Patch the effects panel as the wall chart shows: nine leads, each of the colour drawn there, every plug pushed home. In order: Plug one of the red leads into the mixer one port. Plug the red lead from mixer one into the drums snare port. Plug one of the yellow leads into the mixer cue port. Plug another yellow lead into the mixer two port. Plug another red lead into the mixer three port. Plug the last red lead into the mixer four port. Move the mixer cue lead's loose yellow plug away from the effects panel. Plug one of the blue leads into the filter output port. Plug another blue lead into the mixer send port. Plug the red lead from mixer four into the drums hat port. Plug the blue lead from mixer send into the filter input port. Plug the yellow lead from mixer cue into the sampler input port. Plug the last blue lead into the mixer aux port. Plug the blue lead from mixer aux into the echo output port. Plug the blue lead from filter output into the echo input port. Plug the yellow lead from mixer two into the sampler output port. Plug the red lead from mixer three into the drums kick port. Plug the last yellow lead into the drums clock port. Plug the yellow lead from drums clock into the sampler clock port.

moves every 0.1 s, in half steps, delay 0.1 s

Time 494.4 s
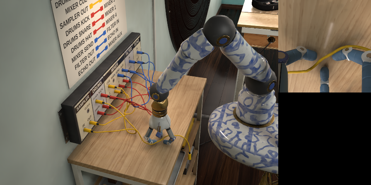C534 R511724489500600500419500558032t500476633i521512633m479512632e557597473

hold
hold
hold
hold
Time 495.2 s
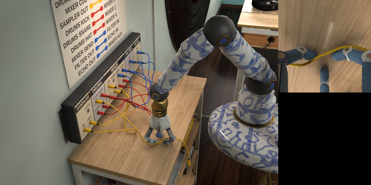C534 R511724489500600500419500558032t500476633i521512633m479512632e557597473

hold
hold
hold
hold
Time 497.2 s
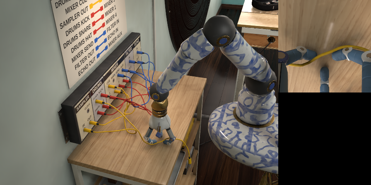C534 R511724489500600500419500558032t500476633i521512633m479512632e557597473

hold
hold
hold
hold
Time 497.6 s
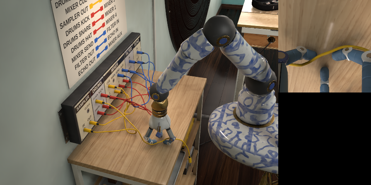C534 R511724489500600500419500558032t500476633i521512633m479512632e557597473

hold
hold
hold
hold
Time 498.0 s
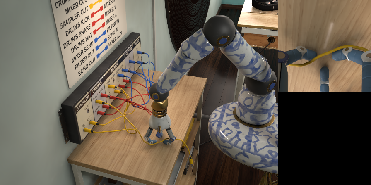C534 R511724489500600500419500558032t500476633i521512633m479512632e557597473

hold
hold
Rt500503500i497498500m503498500
Rt500505500i495497500m504498500
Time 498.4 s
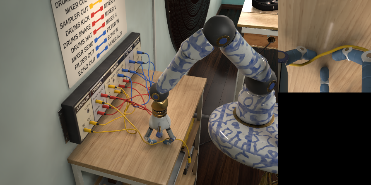C534 R511724489500600500419500558032t500476633i521512633m479512632e557597473

Rt500505500m504498500
Rt500504500i495497500m504498500
Rt500503500i495497500m504498500
Rt500503499i495497499m504498500
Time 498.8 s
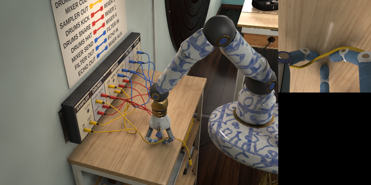C534 R511724489500600500419500558020t500482633i515509633m484509632e557597473

Rt500504499i495497499m504497500
Rt500504500i495497500m504497500
Rt500504500i496498500m504497500
Rt500504500i496498500m504498500
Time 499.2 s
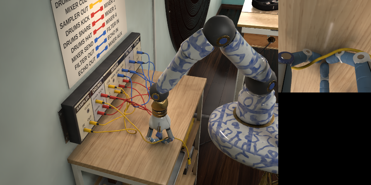C534 R511724489500600500419500558009t500486632i509505633m489506633e557597473

Rt500504500i495497500m504498500
Rt500504500m505498500
Rt500504500i495497500m505498500
Rt500505500i494497499m505497499
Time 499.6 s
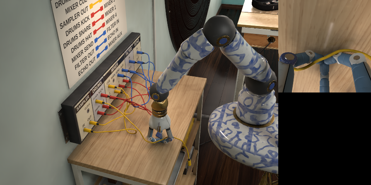C534 R511724489500600500419500558000t500491633i506503634m492504633e557597473

Rt500505500m506497499
Rt500506499m507496498
R502500501t500507498
Rt500504497i495497496m505498496
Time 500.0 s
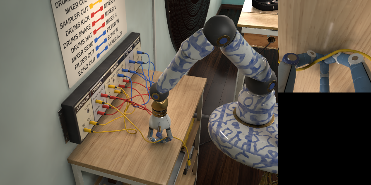C534 R511724489500600500419500559000t500492635i506503636m493504636e557597473

Rt500506495i491495493m508495493
Rt500508494i489494491m510494492
R500500500
hold
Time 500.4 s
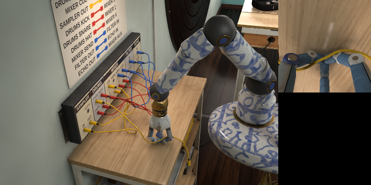C534 R511724489500600500419500558000t500493634i505503636m494504635e558597473

hold
hold
hold
hold
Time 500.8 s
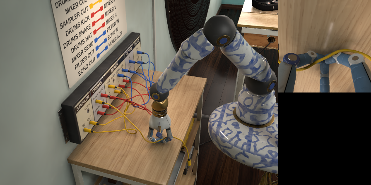C534 R511724489500600500419500558000t500493634i505503636m494504635e558597473

hold
hold
hold
hold
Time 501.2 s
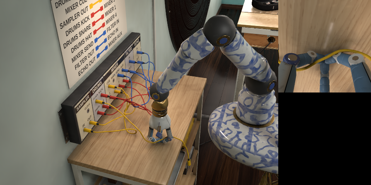C534 R511724489500600500419500558000t500493634i505503636m494504635e558597473

R500498500
R502492501500504500500
R504482500500508500500
R507464499500516500500
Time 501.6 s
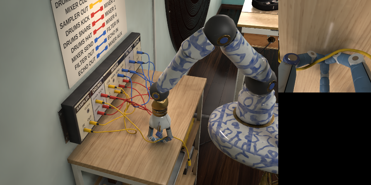C534 R511723489500600500420500560000t500493634i505503636m494504635e558597473

R510448503500522500500
R515436506500528500500t500507495
R519432511500532500500
R522430515500534500500
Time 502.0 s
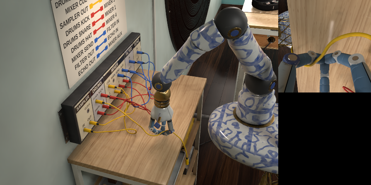C534 R514712490500600500431500573000t500493634i505503636m494504635e566591473

R522430517500532500500
R524432523501528498500
R526434526499524497500
R528436532501518498500
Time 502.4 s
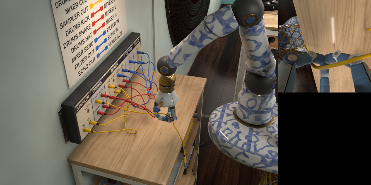C534 R518698494499600500448500586000t500493634i505503636m494504635e578584477

R529440537501512498500
R529444542
R530448545
R531454550
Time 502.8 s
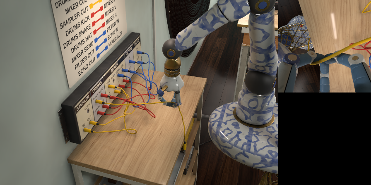C534 R524685503500600500455500589000t500493634i505503636m494504635e590578488

R531462550
R526472547
R519480539
R515488527500500500500
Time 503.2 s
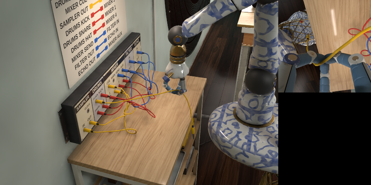C534 R530678513500600500455500589000t500493634i505503636m494504635e600576502

R509494517
hold
R499498502
hold
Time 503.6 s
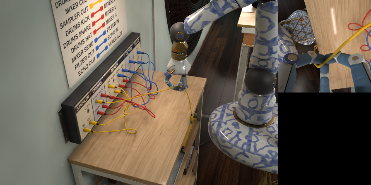C534 R532677516500600500455500589000t500493634i505503636m494503635e603576506

hold
hold
hold
hold
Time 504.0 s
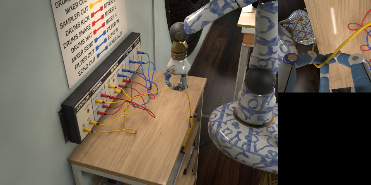C534 R531677516500600500455500589000t500493634i505503636m494503635e603576506

hold
hold
R504500505e505502512
R506500513500498500500
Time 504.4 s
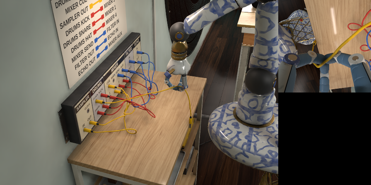C534 R532677516500600500455500589000t500493634i505503636m494503635e603576506

R513498526500496500500
R516498537500494500500
R522498547500492500500
R522500554500492500500
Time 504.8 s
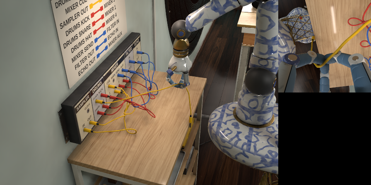C534 R534677522500600500452500588000t500493634i505503636m494503635e605576510

R521502556500492500500e513502521
R520502558501492498500e509502517
R520504558501492498500
R519506559503492499500
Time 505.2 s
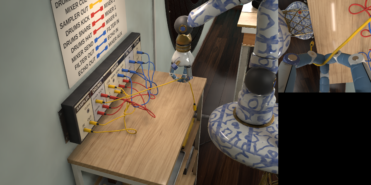C534 R538677534500600499447501585000t500494634i505503636m494503635e607577514

R515506559502492501500e494502510
R510508559502492501500e497504526
R508510560502492501500
R506514559500492500500
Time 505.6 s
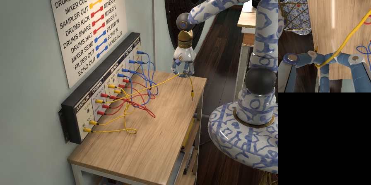C534 R541679546500600499442500582000t500493634i505503636m494503635e607577517

R504516558500492500500
R501518558502492501500
R497518558502492501500
R494520554502492501500
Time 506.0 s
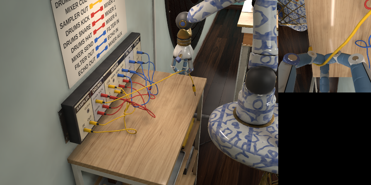C534 R541683558500600499437501578000t500493634i505503636m494503635e608581530

R492522551502492501500
R489522544502492501500
R486518536502492501500
R489514528503494499500
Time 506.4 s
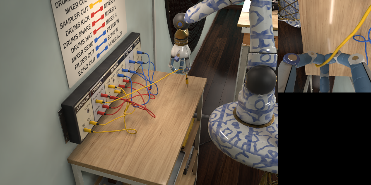C534 R539688568500600499433501574000t500493634i505503636m494503635e607587541

R495510518502496501500
R497506510500496500500
R499502506500498500500
hold
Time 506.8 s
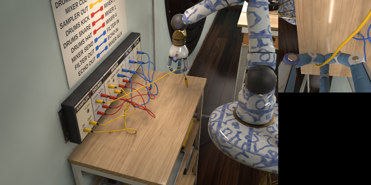C534 R538690572500600499431501572000t500494634i505503636m494503635e606590546

hold
hold
hold
hold
